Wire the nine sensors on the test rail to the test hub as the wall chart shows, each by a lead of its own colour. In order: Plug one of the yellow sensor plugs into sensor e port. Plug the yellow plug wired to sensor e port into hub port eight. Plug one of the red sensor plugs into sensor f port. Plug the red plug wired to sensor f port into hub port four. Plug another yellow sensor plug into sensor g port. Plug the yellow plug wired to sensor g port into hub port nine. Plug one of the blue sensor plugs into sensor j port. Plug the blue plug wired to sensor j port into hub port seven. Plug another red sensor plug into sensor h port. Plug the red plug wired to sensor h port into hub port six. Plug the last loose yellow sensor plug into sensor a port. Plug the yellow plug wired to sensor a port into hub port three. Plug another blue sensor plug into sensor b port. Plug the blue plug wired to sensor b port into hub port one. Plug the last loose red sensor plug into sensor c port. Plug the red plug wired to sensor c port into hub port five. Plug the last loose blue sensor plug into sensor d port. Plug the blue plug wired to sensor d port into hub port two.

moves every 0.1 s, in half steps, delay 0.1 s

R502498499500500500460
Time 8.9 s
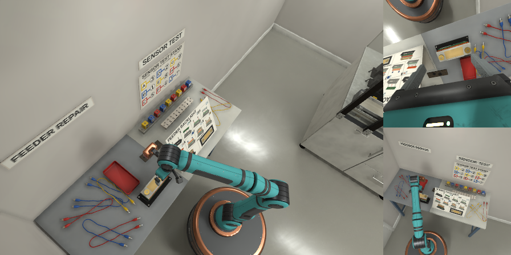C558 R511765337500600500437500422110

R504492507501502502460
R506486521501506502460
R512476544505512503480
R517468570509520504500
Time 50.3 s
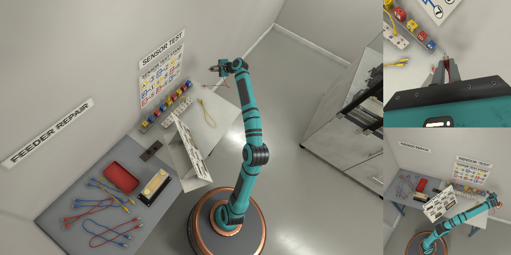C558 R577766531440564548477429566013

R519336493589440468500
R519342493589442468500
R517352495590444465500
R519366495590448465500
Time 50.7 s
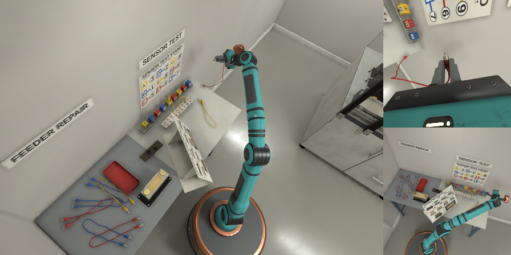C558 R579744531434553553452416525013

R519380495590450463500
R520394488589452461500
R520406482587454462500
R521422471585456461500
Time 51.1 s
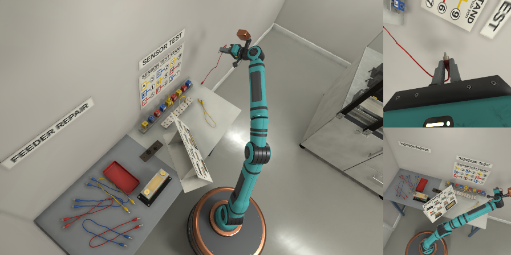C558 R583724530428540556436431466013

R520436459581458462500
R520454445579460462500
R519470431574460461500
R521484418574462461500
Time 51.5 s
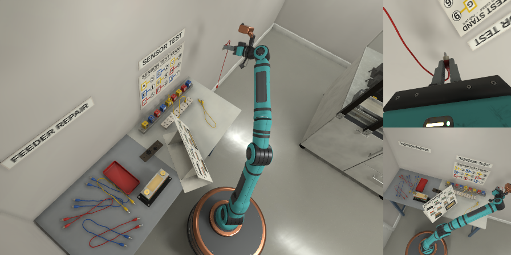C558 R585715525423533555436463433013

R519490402572464460500
R519494387570468458500
R518494373568472459500
R518492358560476463500
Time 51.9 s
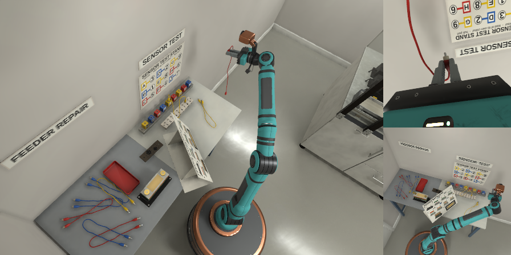C558 R588713510419528552449510415013

R515492347549482468500
R513494339536488474500
R509494334524492481500
R508498338
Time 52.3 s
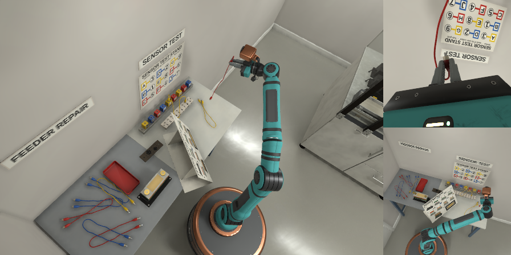C558 R590713491419528551460537416013

R508504345505498495500
R507516355499500498500
R504530368496500499500
R500552384491500498500
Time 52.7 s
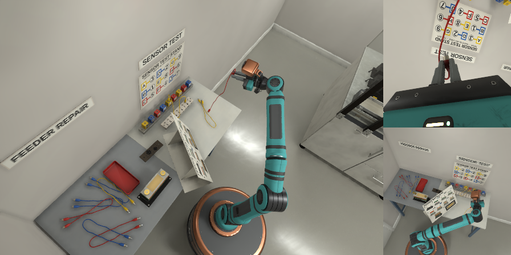C558 R591714465419529552463544418013

R495574404487500499500
R480594433483496498500
R461604463481492499500
R432606502479484499500
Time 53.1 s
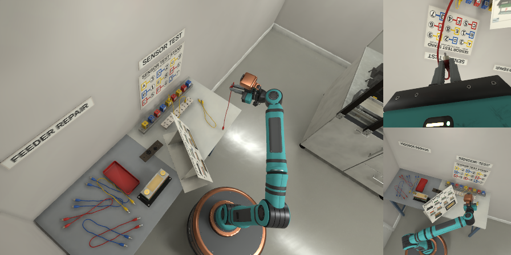C558 R590725451419532550463539415013

R408602535479480499500
R386592568479476499500
R373582588483476498500
R364574603485476498500
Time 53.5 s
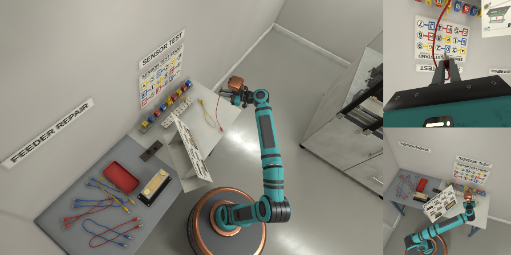C558 R576740457415537538472529409012

R359570608487476499500
R358570611487478499500
R358572611490480501500
R362578610489482499500
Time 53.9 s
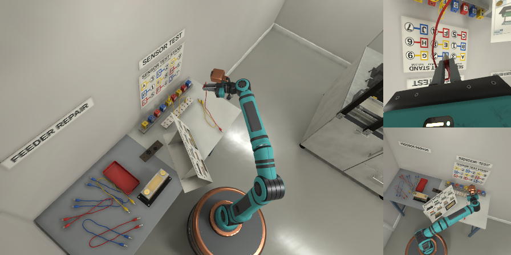C558 R558750471412540526482523404012

R365584607489484499500
R372592601489484499500
R380600594489486499500
R393604581489488499500
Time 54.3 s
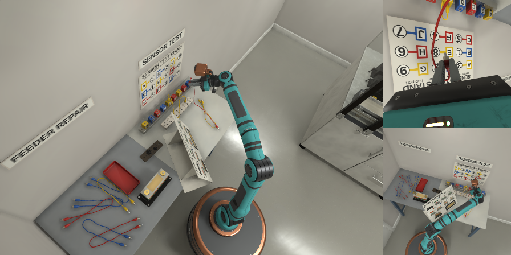C558 R535765490411543514492517402012

R409608568489492497500
R427612553486494495500
R443616540486494495500
R460614527484496496500
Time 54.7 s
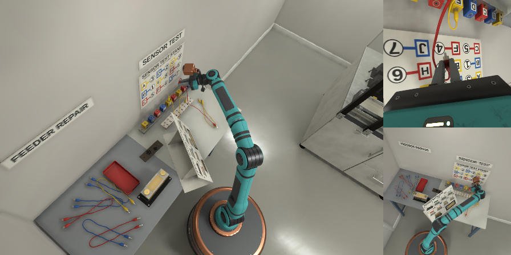C558 R522781501411545507497511401012

R474608517484496496500
R486592508486498495500
R492574502488500495500
R496550499
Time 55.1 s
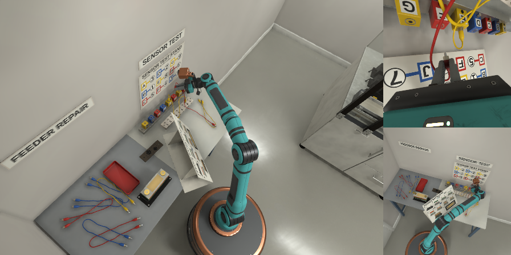C558 R517798504412547502499503400012

R499528496495500497500
hold
R501504498
hold
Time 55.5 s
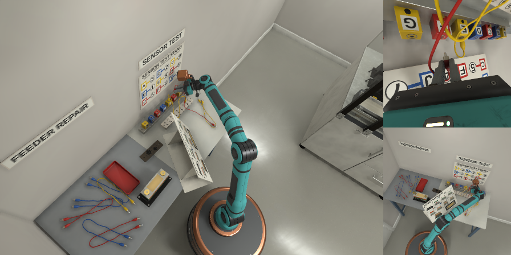C558 R517803504412548501499500400012

hold
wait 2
R499506498
R498518501
R498528501
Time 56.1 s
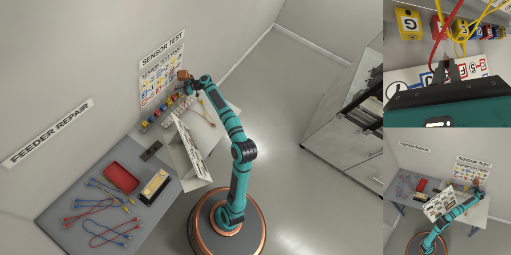C558 R517803505413548500499500400012

R498534499
R499532498
R499528498
R501524498
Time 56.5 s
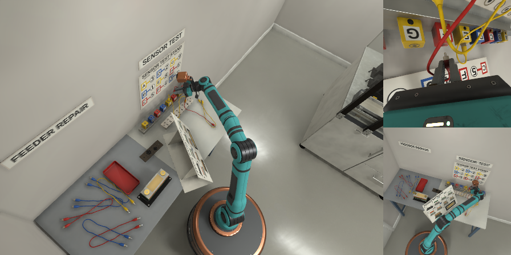C558 R517808505412548500499500400012

R501518498
R501516496
R499514496
R499514496
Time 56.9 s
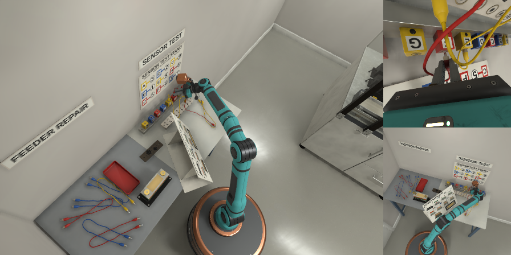C558 R517812505412548500499500400012

R498518499
R499518498
R498520499
R498518499
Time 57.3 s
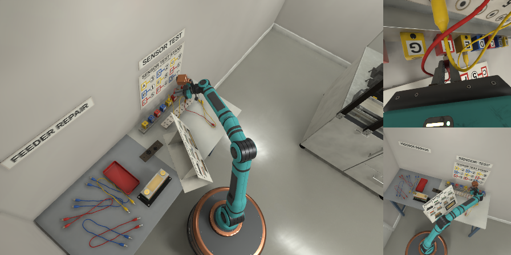C558 R517814505412548500500500400013

hold
hold
R498504499499500498514
R500498500499500498509
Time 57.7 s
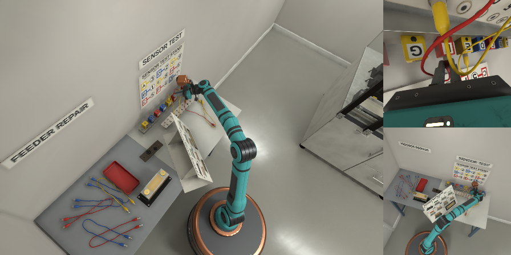C558 R517815505412547500499500400013

R506490498
R517476495
R532466496502502499500
R543458497504504501500
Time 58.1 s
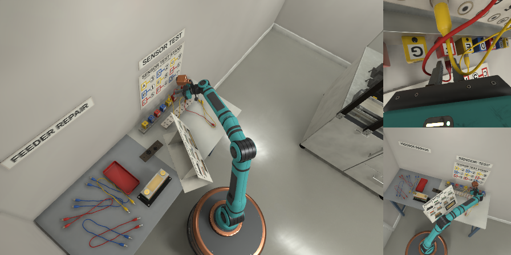C558 R517815505412548500500500400022

R555438496506506500500
R564418491508506498500
R576408475504504484500
R589412460497502468523
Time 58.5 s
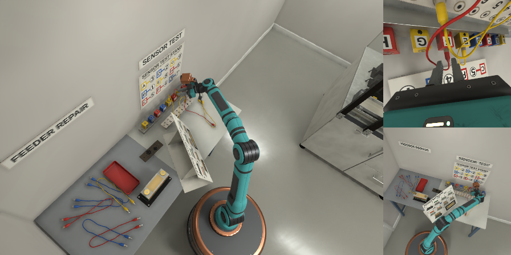C558 R524807505412548503497502400022

R600434440486504450500
R609460427479506437500
R613486420473512431500
R613504420470516427500
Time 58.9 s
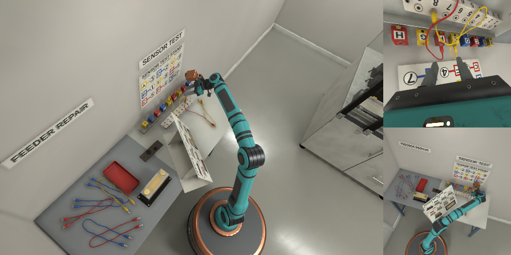C558 R536797499421561503496500400045

R612516422470522425500
R608524425471526425500
R603530429473528424500
R599532430476530426500
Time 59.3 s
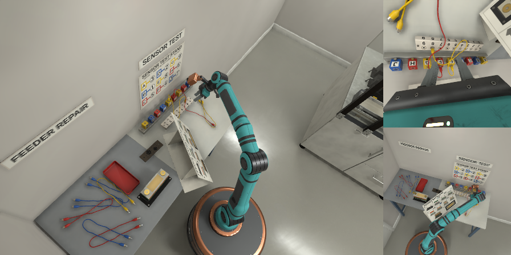C558 R555798486452587496483487402045

R596538433478532425500
R593540438480532427500
R585544440484532426500
R581548445486532425500
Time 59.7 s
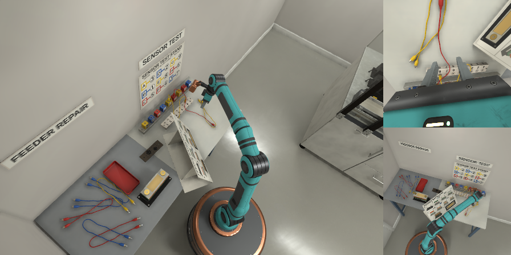C558 R569804476486598490463485409045

R577558446486530425500
R571566450485526429500
R560578455484520440500
R548582462484514455500
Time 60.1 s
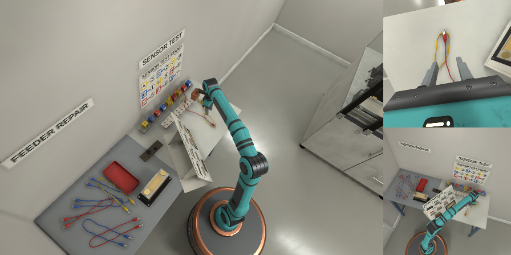C558 R581812468520596481445496417045

R533572470486508471500
R521554480488504485500
R511534487
R506518492
